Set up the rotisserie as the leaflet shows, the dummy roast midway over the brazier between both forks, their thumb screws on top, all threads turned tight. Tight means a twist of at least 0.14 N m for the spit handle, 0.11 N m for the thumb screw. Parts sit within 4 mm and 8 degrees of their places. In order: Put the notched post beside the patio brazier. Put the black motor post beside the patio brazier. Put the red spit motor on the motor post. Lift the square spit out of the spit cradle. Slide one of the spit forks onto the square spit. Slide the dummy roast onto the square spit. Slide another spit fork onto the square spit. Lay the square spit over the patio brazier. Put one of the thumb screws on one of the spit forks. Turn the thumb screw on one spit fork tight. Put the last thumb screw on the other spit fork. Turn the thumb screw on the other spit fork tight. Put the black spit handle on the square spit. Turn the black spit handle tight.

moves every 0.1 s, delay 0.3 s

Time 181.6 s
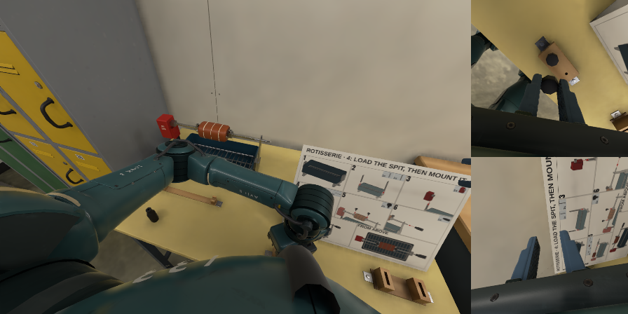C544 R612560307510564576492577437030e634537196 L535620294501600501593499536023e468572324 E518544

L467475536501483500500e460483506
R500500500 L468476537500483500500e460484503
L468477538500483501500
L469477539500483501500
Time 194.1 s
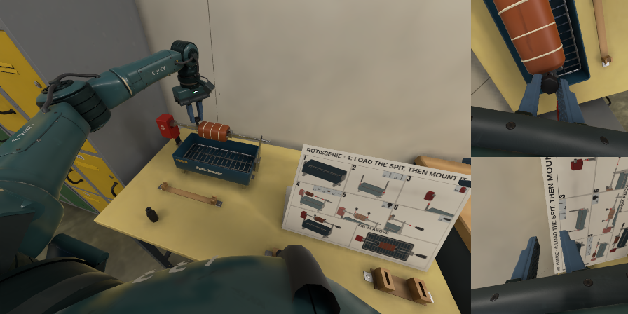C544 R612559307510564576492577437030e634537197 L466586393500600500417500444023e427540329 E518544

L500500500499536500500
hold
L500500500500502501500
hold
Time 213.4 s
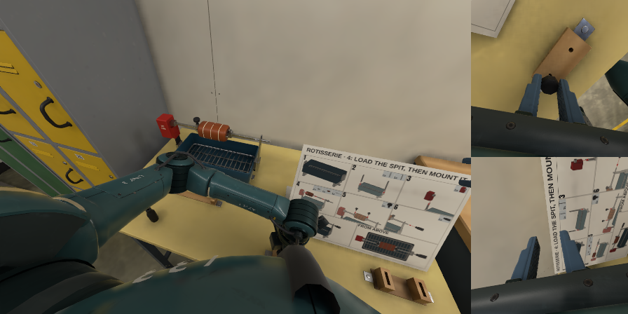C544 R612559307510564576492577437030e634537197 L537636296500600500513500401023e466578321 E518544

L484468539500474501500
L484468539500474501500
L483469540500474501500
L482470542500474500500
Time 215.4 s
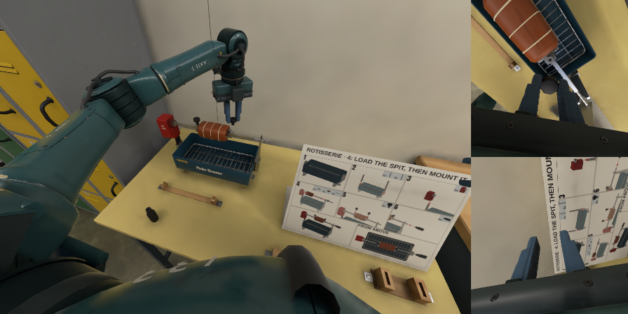C544 R612559307510564576492577437030e634537197 L499578381500600499591500542023e445540333 E518544

hold
hold
L501500499500479500500
L501500499500457500500
L501500500500449501500
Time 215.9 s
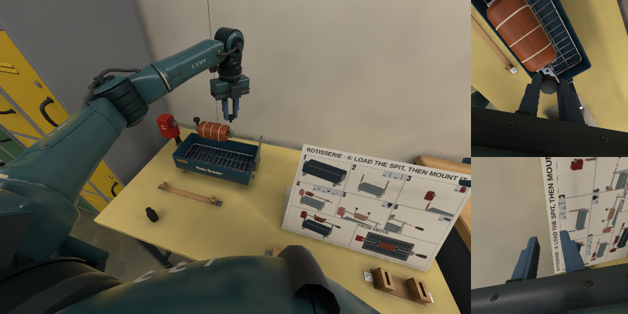C544 R612559307510564576492577437030e634537197 L498578384500600500589500546023e445540333 E518544

L500500500500449501500
L500500500500449500500
L499500500500448500500
L499499500500448500500
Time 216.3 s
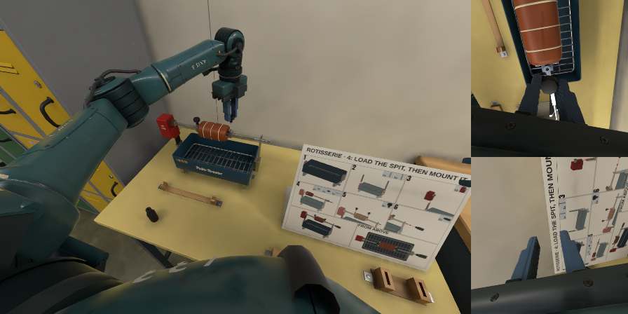C544 R612559307510564576492577437030e634537197 L499578384500600500556500583023e446540333 E518544

L500499500500452500500
L500500500500470500500
L500501500500488500500
hold
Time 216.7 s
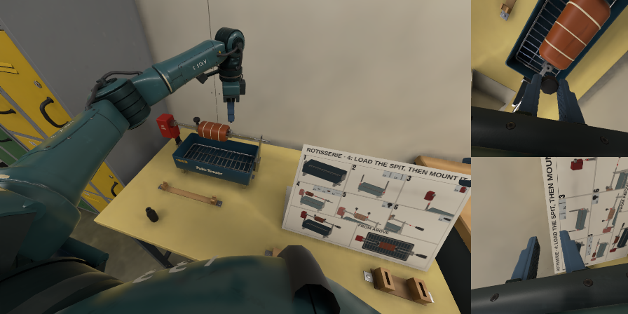C544 R612559307510564576492577437030e634537197 L499578383500600500482500598023e446541333 E518544

hold
L499510498
L498519496
L498518497
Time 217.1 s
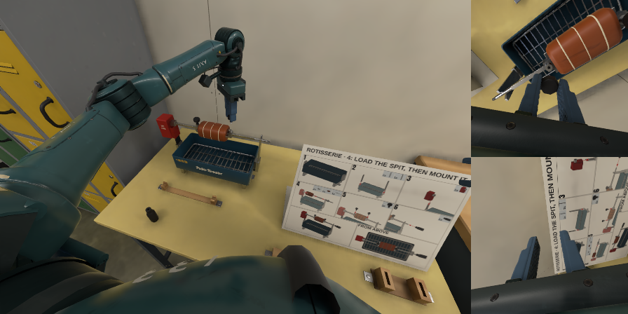C544 R612559307510564576492577437030e634537197 L499578383500600500456500590023e446541333 E518544

L500510499
L500507500
L500506500
L500504500
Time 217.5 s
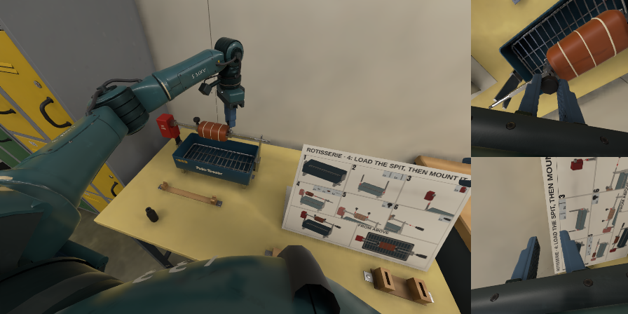C544 R612559307510564576492577437030e634537197 L498583383500600500456500590023e444544332 E518544

hold
hold
L500502500500525500500
L500502500500550500500
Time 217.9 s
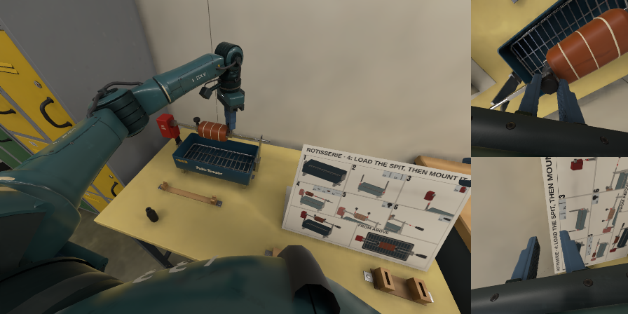C544 R612559307510564576492577437030e634537197 L498586383500600500456500590023e444546332 E518544

L499502500499560500500
L499502500499561500500
L499502500500560500500
L500502499500561500500
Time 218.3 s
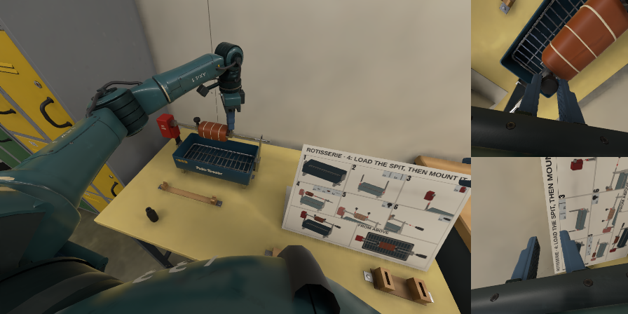C544 R612559307510564576492577437030e634537197 L498586383500600501490499599023e443545333 E518544

L500502499499562501500
L500502499499562501500
L500502499499560500500
L499502499499561500500
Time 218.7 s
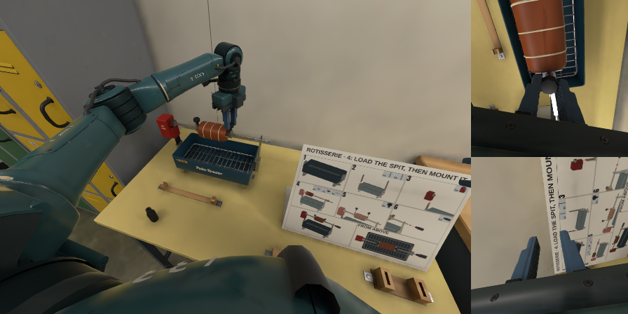C544 R612559307510564576492577437030e634537197 L498586383501600501571499570023e443544332 E518544

L499502499500561500500
L499502499500561500500
L499502500499561501500
L499502500499561501500
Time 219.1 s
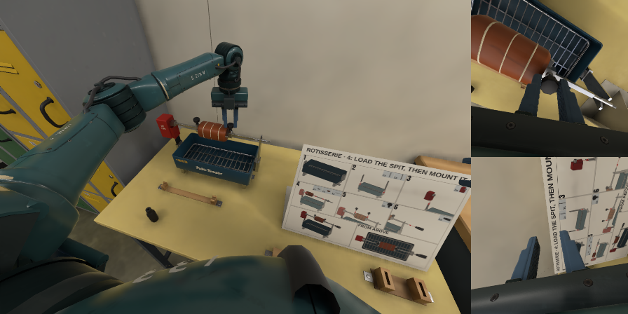C544 R612559307510564576492577437030e634537197 L498586383501600500600499499023e443543333 E518544

L499502500500561500500
L499502499500561500500
L499502500499560500500
L499502500499561500500
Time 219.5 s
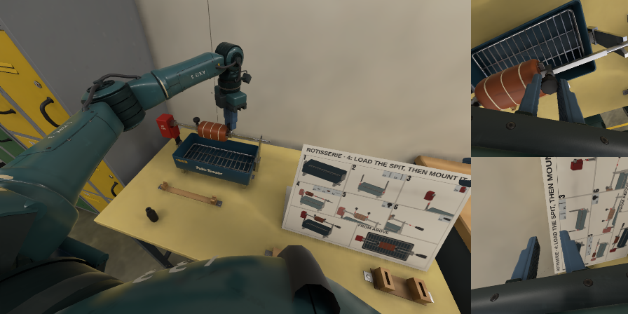C544 R612559307510564576492577437030e634537197 L498586383500600500552500415023e443542333 E518544

L500502500499562500500
L500502500500561500500
L500502500500562500500
L499502499499561500500
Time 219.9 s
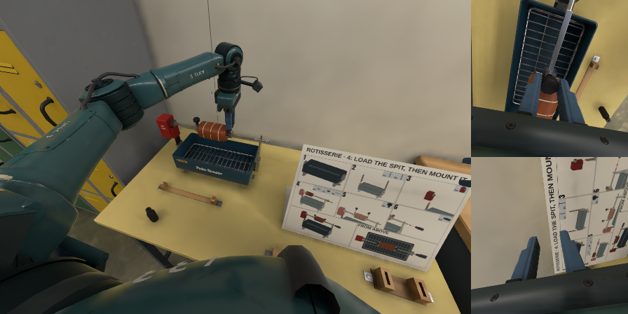C544 R612559307510564576492577437030e634537197 L498586383501600500465500406023e442541333 E518544

L500502500499561500500
L500502500499562500500
L500502499500561500500
L500502499500557500500
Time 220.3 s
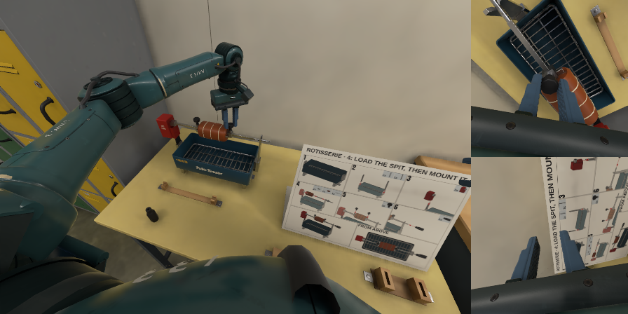C544 R612559307510564576492577437030e634537197 L498586383501600501409501458023e442540333 E518544

L500502500500537500500
hold
hold
L500502500499501501500
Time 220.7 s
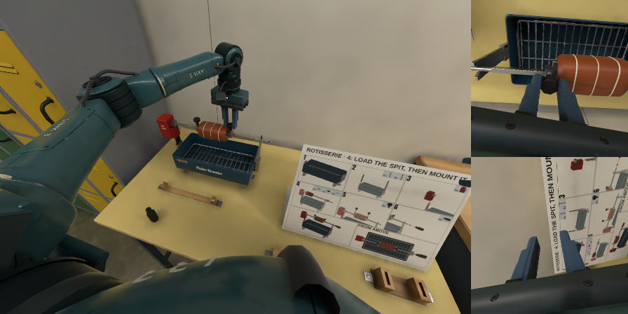C544 R612559307510564576492577437030e634537197 L498586383501600500415500553023e442540333 E518544

hold
hold
L499501500500500500500
L498501500
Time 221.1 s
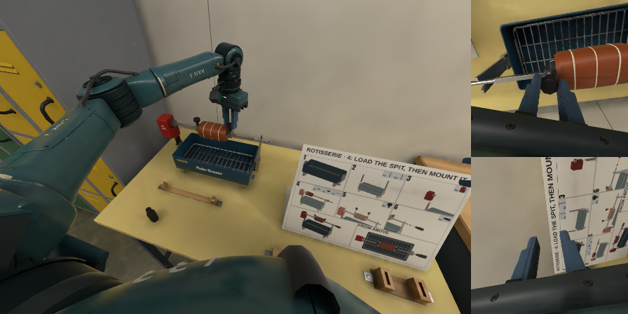C544 R612559307510564576492577437030e634537197 L498586383500600500422500563023e442540333 E518544

hold
hold
L499501500500500500512
hold
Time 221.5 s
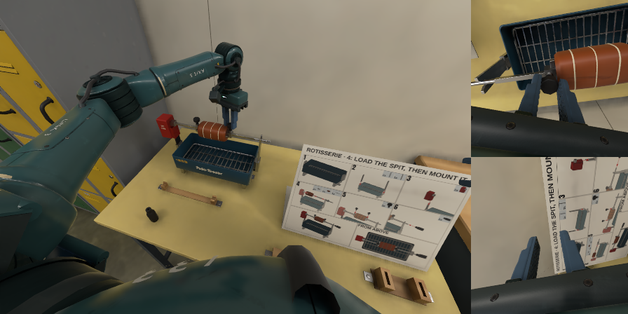C544 R612559307510564576492577437030e634537197 L498586383500600500422500563023e442540333 E518544

hold
hold
L500500500500487500500
L500500500500463500500
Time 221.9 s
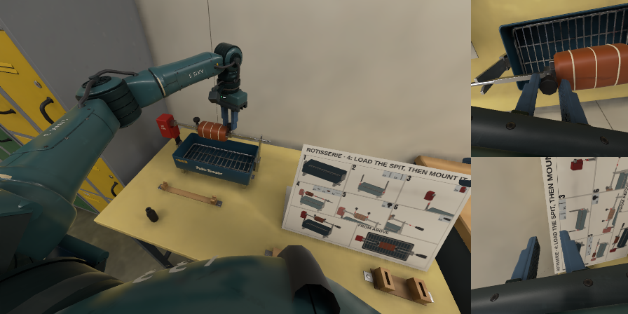C544 R612559307510564576492577437030e634537197 L497586383500600500422500563033e442540332 E518544

L500500500500446501500
L500500500500440501500
L500500500500440500500
L500500500500440500500
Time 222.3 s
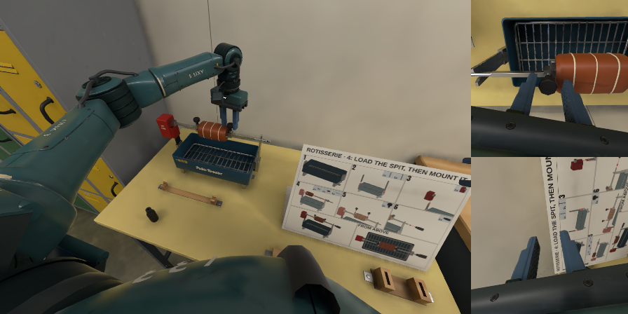C544 R612559307510564576492577437030e634537197 L497586383500600500409500542035e442540332 E518544

L500500500500439500500
L501500500501440500500
L500500500501441500500
L500500500500440500500
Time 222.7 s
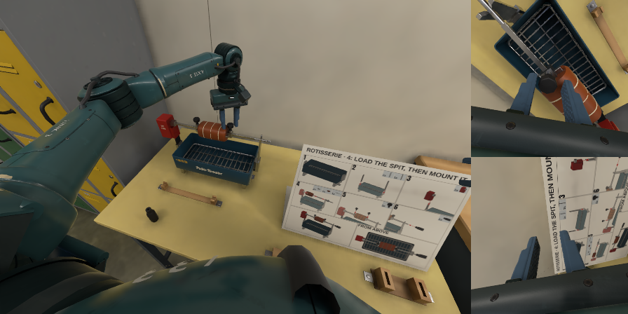C544 R612559307510564576492577437030e634537197 L497586383500600500411500455035e442540332 E518544

L500500500500440500500
L500500500500439500500
L500499500500440500500
L500499500500440501500
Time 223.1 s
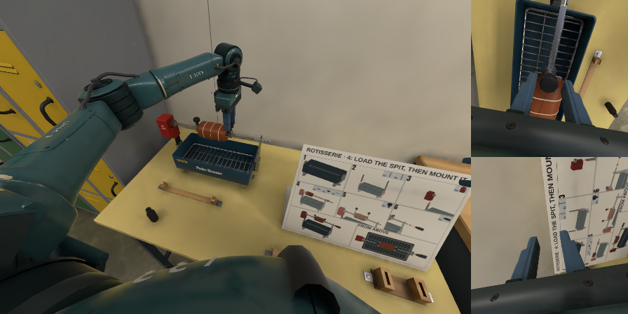C544 R612559307510564576492577437030e634537197 L497586383500600500479500402035e442541333 E518544

L500500500500439501500
L500501500501440500500
L500500500501440500500
L500500500500440500500
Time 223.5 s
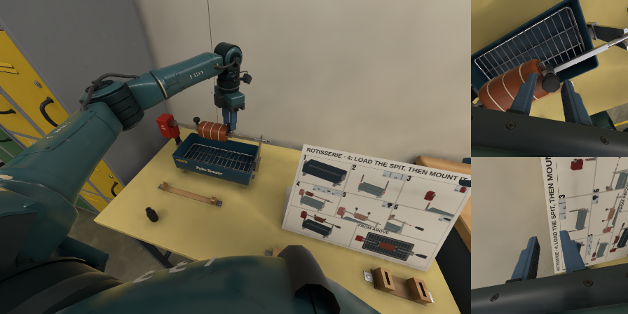C544 R612559307510564576492577437030e634537197 L497586383500600500555499416035e443542332 E518544

L500500500500440500500
L500500500500440501500
L500500500500440501500
L501500500500440500500
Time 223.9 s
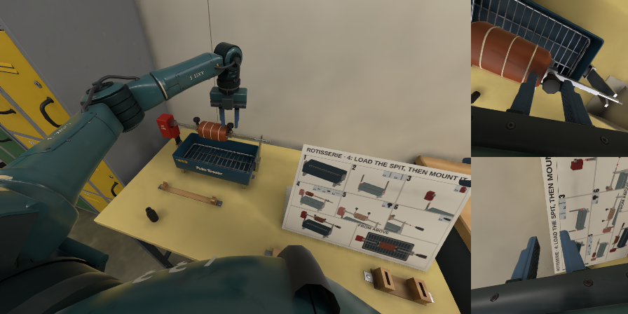C544 R612559307510564576492577437030e634537197 L497586383500600500600500502035e442543332 E518544

L500500500500454500465
L500500500500477500500
hold
hold
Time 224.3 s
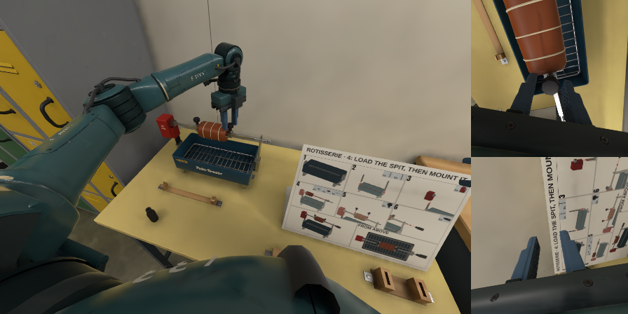C544 R612559307510564576492577437030e634537197 L497586383500600500561500579035e443543332 E518544

hold
hold
L500500500500513500500
L500500500500537500500
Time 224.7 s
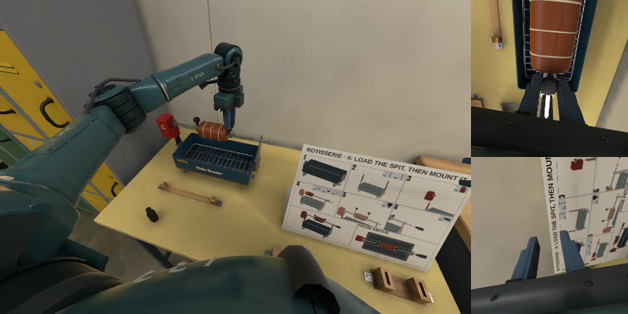C544 R612559307510564576492577437030e634537197 L497586383500600500544500590023e443544332 E518544

L500500500500554500500
L500500500500560500500
L500500499499560500500
L499500499499560500500
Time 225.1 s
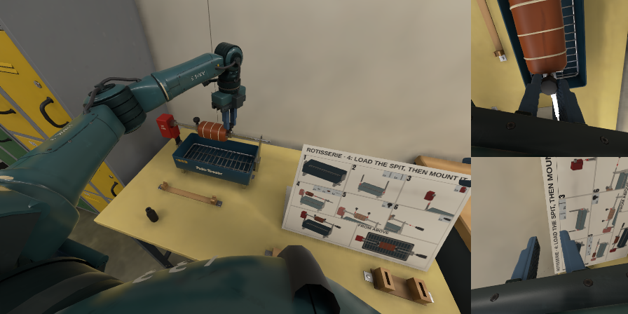C544 R612559307510564576492577437030e634537197 L498586383500600500565500576023e443543332 E518544

L499501499499560500500
L499501500500560500500
L499501500499560500500
L499501500499560500500
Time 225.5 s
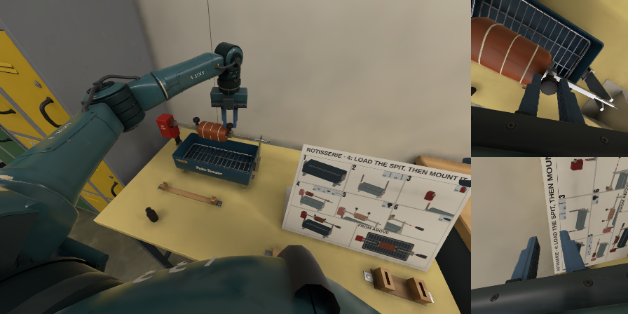C544 R612559307510564576492577437030e634537197 L498586383500600500599500486023e443542332 E518544

L499501499499559500500
L499501499500560500500
L499501500499561500500
L498501500499560500500
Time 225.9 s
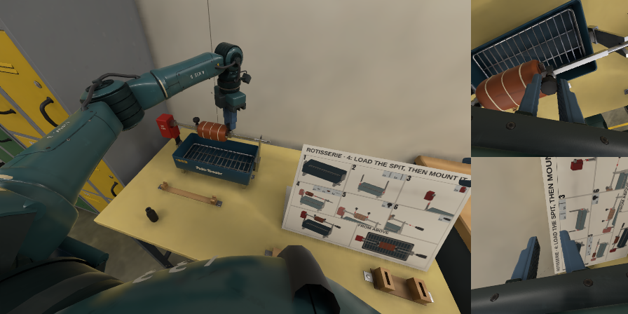C544 R612559307510564576492577437030e634537197 L498586383500600500560500420023e442541333 E518544

L498501500499560500500
L498501500500560500500
L498500500500560501500
L498500500500560501500
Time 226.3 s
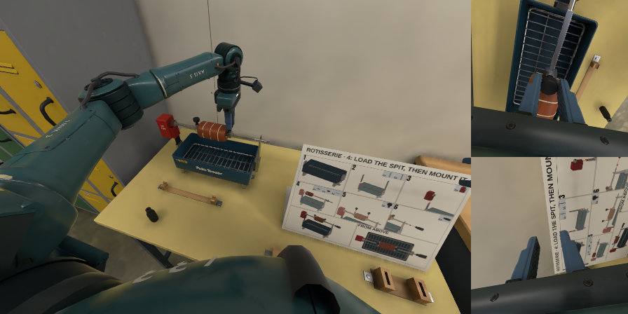C544 R612559307510564576492577437030e634537197 L498586383501600500465500406023e442541333 E518544

L499500500499560500500
L500500500499561500500
L500500500500560500500
L500500500500560500500
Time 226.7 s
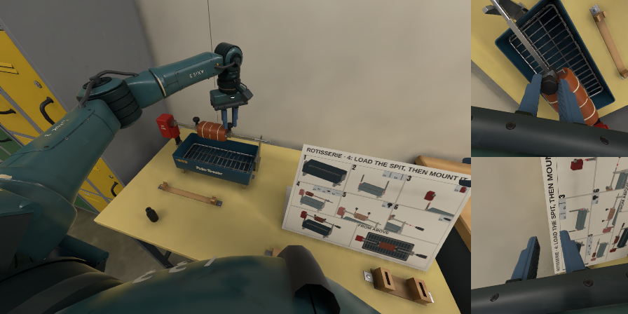C544 R612559307510564576492577437030e634537197 L498586383500600500409500459023e442540332 E518544

L500500500500547500500
L500500500500523500500
hold
hold
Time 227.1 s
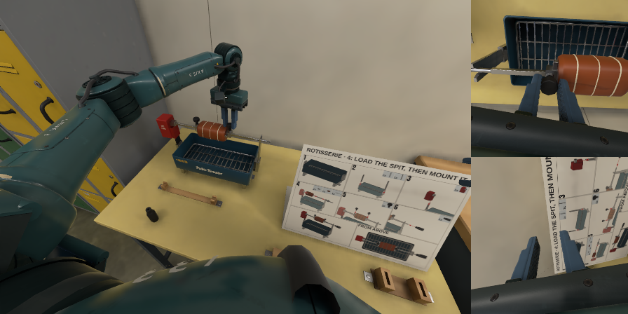C544 R612559307510564576492577437030e634537197 L498586383500600500416501554023e442540332 E518544

L500500500500500500512
hold
hold
hold
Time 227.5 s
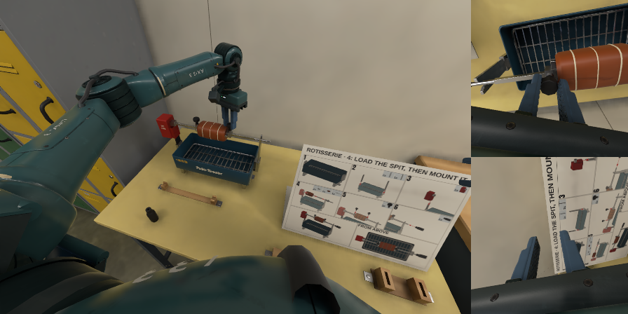C544 R612559307510564576492577437030e634537197 L498586383500600500422500563023e442540332 E518544

L500500500500496500500
L500500500500475501500
L500500500500452501500
L500500500500442500500
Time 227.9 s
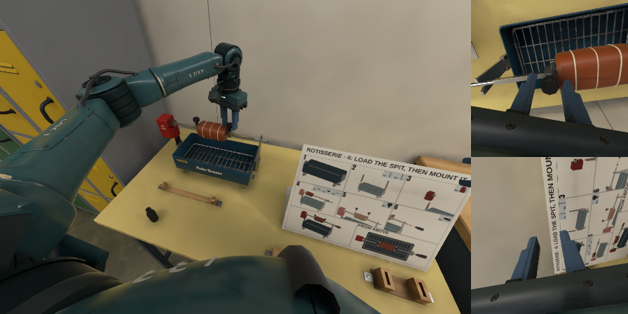C544 R612559307510564576492577437030e634537197 L497586383500600500422500562035e442540332 E518544

L500500500501441500500
L500500500501440500500
L500500500500440500500
L500501500500439500500
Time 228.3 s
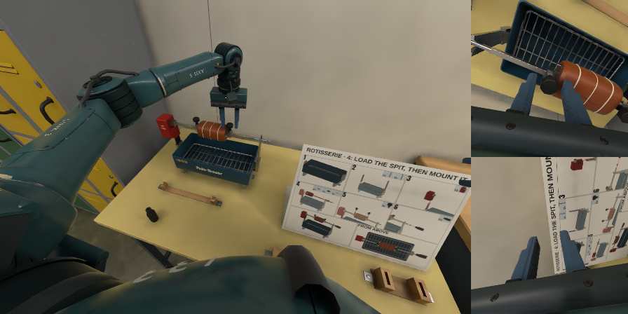C544 R612559307510564576492577437030e634537197 L497586383500600500400500498035e442540332 E518544

L500501500500440500500
L500500500500441500500
L500499500500439500500
L500500500500440500500
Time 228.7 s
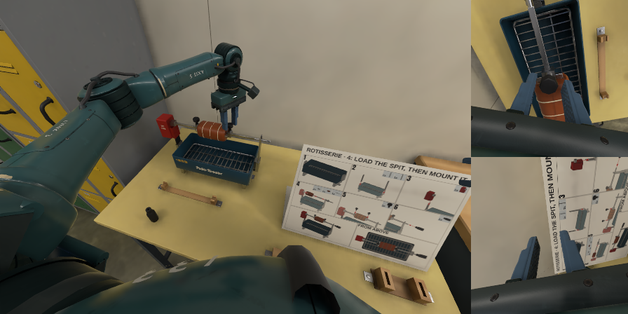C544 R612559307510564576492577437030e634537197 L497586383500600500439500421035e442540332 E518544

L500500500500440500500
L500500500500439501500
L500500500501440501500
L500500500501440500500
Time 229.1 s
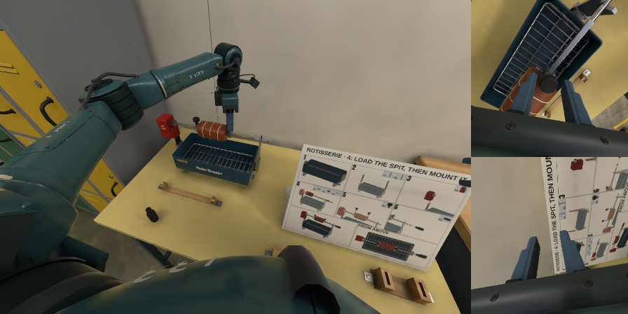C544 R612559307510564576492577437030e634537197 L497586383500600500524500403035e442541332 E518544

L500500500500441500500
L500500500500440500500
L500500500500439500500
L500500500500440500500
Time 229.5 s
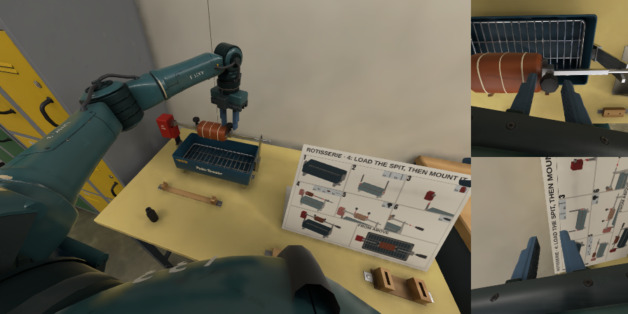C544 R612559307510564576492577437030e634537197 L497586383500600500591500458035e442542332 E518544

L500500500500441501500
L500500500500439501500
L500500500500444500465
L500500500500465500500
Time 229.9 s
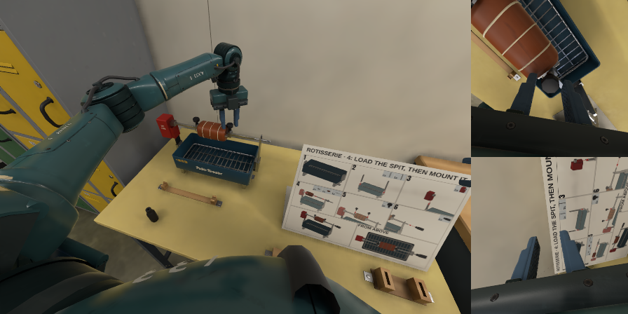C544 R612559307510564576492577437030e634537197 L497586383500600500589500545035e442543332 E518544

L500500500500488500500
L501500500500498500500
L500500500500504500500
L500500500500525500500
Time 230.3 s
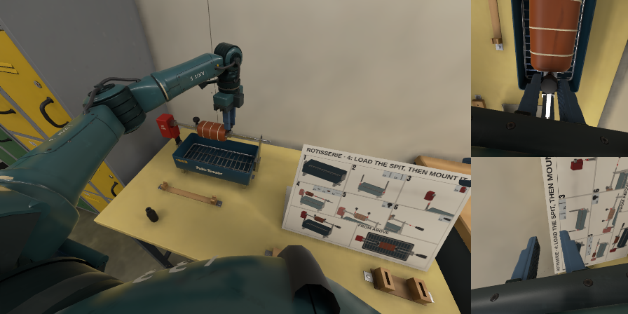C544 R612559307510564576492577437030e634537197 L497586383500600500544500590024e443543332 E518544

L500500500500547500500
L500500500500558500500
L500500500500560500500
L500500500500560499500
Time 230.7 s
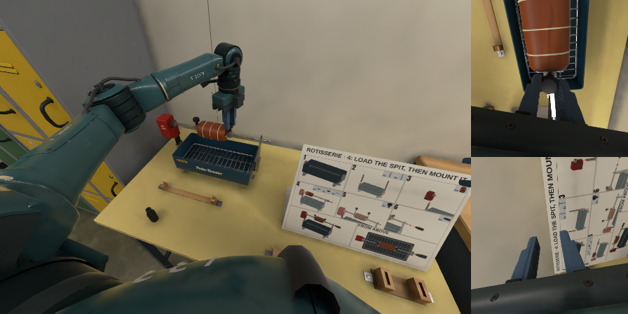C544 R612559307510564576492577437030e634537197 L497586383500600500565500576023e443543332 E518544

L500500499499560499500
L500500499499561500500
L500500500500560500500
L501500500500560500500
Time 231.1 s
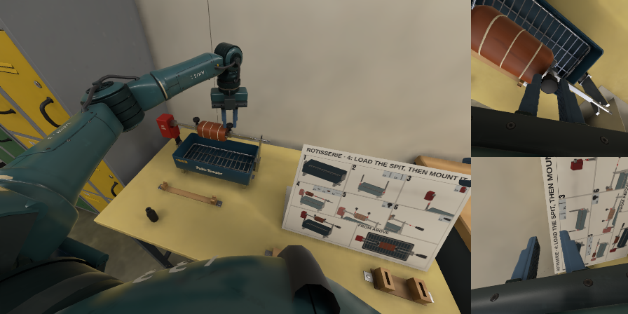C544 R612559307510564576492577437030e634537197 L497586383500600500600500498023e442542332 E518544

L500500500499560500500
L500500500499560500500
L500500499499560499500
L500500499499560499500
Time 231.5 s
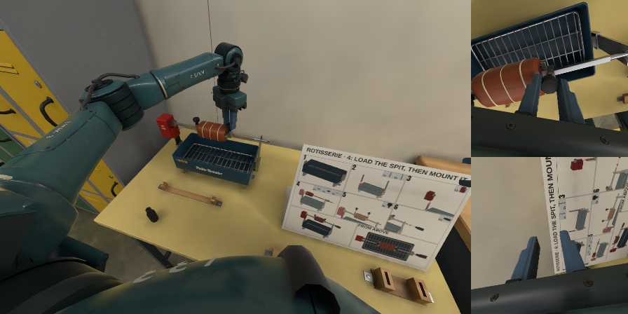C544 R612559307510564576492577437030e634537197 L497586383500600500569501428023e442541332 E518544

L500500499499560500500
L499500499500560500500
L499500499500560500500
L499500499499559501500
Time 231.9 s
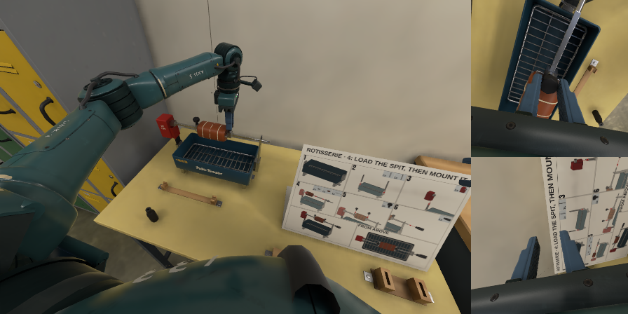C544 R612559307510564576492577437030e634537197 L498586383501600500486500401023e442541332 E518544

L499500499499559501500
L499500500499560500500
L499500500499560500500
L499500500500560501500
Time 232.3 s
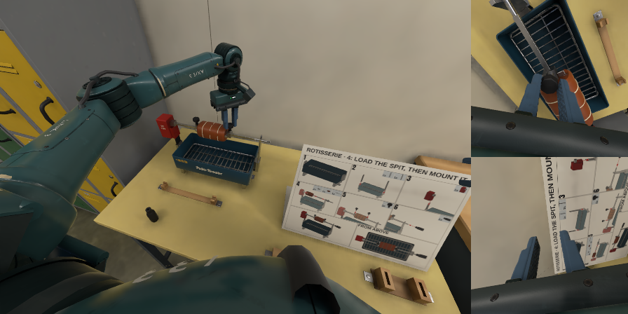C544 R612559307510564576492577437030e634537197 L498586383500600500409501459023e442540332 E518544

L499500500500557500500
L499500500500535500500
hold
L500500500500502501500
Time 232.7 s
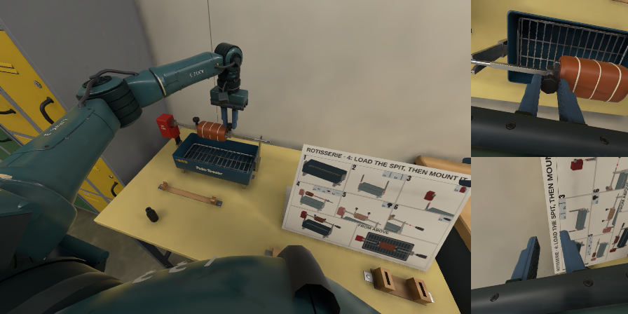C544 R612559307510564576492577437030e634537197 L498586383500600500411500545023e442540332 E518544

hold
hold
L499500500501500500512
hold
